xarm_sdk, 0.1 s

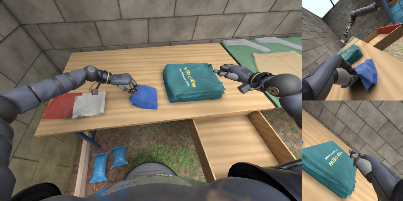R 487 -391 962, 34 5 -94, 93 12 34, 0, tips 64 96 80, 23 80 105, 4 84 111, -13 79 105, -29 99 105. L 538 55 877, 0 -44 -90, -1 90 -44, 0, tips 14 -37 126, 21 -51 126, 6 -51 127, -12 -47 122, -28 -49 110. Base. Head -5 55. Camera 122 -6 1371, 57 -5 -82, -9 -100 0
right.set_servo_cartesian([486.7, -390.7, 961.7, 160.1, -0.2, 97.3])
right.set_gripper_position(0)
right.move_thumb(64.5, 95.6, 80.0)
right.move_index(23.2, 80.0, 105.1)
right.move_middle(4.5, 84.0, 110.8)
right.move_ring(-13.0, 78.8, 105.4)
right.move_little(-29.5, 98.8, 105.1)
left.set_servo_cartesian([538.5, 54.9, 876.9, -154.2, -0.1, -179.6])
left.set_gripper_position(0)
left.move_thumb(14.5, -37.0, 125.7)
left.move_index(21.1, -50.8, 125.8)
left.move_middle(5.6, -50.9, 126.8)
left.move_ring(-12.3, -46.6, 121.8)
left.move_little(-27.7, -48.8, 109.6)
base.move(0.0, 0.0, 0.0)
head.move(-5.0, 54.9)

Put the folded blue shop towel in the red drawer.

right.set_servo_cartesian([486.7, -390.6, 961.8, 160.1, -0.2, 97.3])
right.move_thumb(64.0, 96.3, 79.2)
right.move_index(23.2, 79.8, 105.0)
right.move_middle(4.4, 83.8, 110.8)
right.move_ring(-13.1, 78.6, 105.9)
right.move_little(-29.6, 98.7, 105.4)
left.set_servo_cartesian([537.8, 68.8, 864.8, -153.7, -0.1, -179.6])
left.move_thumb(19.5, -75.3, 107.5)
left.move_index(19.0, -30.9, 116.8)
left.move_middle(4.8, -37.9, 119.8)
left.move_ring(-12.3, -46.5, 121.8)
left.move_little(-27.6, -48.8, 109.6)
base.move(0.1, 0.0, 0.0)
head.move(-5.1, 54.9)
